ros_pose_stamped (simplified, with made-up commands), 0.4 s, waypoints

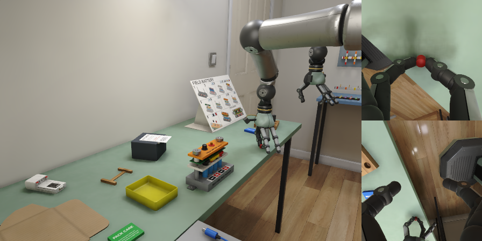R 447 -323 177, 0 -1 -100, -100 1 0, 62, tips 0 -41 138, 23 102 129, 0 39 140, -23 101 131. L 508 -5 21, 0 1 -100, 86 -50 -1, 10, tips 0 14 144, 23 -97 134, 0 -14 146, -23 -98 133. Base. Camera -48 949 428, 73 -63 -27, -66 -75 -1
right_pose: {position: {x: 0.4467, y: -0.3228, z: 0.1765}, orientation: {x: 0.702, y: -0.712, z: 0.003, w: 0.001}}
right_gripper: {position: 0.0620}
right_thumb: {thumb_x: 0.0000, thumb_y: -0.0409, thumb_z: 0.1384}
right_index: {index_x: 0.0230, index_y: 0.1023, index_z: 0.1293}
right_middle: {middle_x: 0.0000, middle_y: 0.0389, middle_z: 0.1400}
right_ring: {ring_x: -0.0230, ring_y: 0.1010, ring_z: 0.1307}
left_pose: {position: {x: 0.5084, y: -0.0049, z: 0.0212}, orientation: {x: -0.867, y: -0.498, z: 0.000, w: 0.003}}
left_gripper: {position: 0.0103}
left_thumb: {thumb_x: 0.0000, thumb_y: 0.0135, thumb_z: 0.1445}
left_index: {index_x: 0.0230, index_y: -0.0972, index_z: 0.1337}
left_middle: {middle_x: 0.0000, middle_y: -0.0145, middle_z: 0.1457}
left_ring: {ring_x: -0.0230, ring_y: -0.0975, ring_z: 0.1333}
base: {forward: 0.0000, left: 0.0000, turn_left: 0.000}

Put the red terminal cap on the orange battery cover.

right_pose: {position: {x: 0.4466, y: -0.3229, z: 0.1766}, orientation: {x: 0.702, y: -0.712, z: 0.003, w: 0.002}}
right_gripper: {position: 0.0624}
right_thumb: {thumb_x: 0.0000, thumb_y: -0.0412, thumb_z: 0.1384}
right_index: {index_x: 0.0230, index_y: 0.1022, index_z: 0.1293}
right_middle: {middle_x: 0.0000, middle_y: 0.0395, middle_z: 0.1404}
right_ring: {ring_x: -0.0230, ring_y: 0.1033, ring_z: 0.1284}
left_pose: {position: {x: 0.5076, y: 0.0224, z: 0.0752}, orientation: {x: -0.867, y: -0.498, z: 0.000, w: 0.003}}
left_gripper: {position: 0.0000}
left_thumb: {thumb_x: 0.0000, thumb_y: 0.0045, thumb_z: 0.1405}
left_index: {index_x: 0.0230, index_y: -0.0889, index_z: 0.1398}
left_middle: {middle_x: 0.0000, middle_y: 0.0010, middle_z: 0.1397}
left_ring: {ring_x: -0.0230, ring_y: -0.0874, ring_z: 0.1411}
base: {forward: 0.0001, left: 0.0001, turn_left: 0.000}
